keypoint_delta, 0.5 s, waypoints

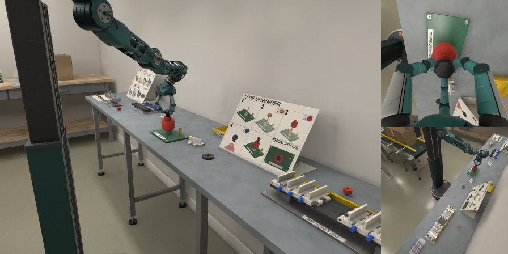R -127 370 1494, 0 100 0, 99 0 15, 42, tips 0 -29 153, 25 14 153, -26 15 153. Base. Camera 517, 0 30 95, 100 0 0

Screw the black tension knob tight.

R500501500522499525478499474t500529486i464479476m536480477 B500500500
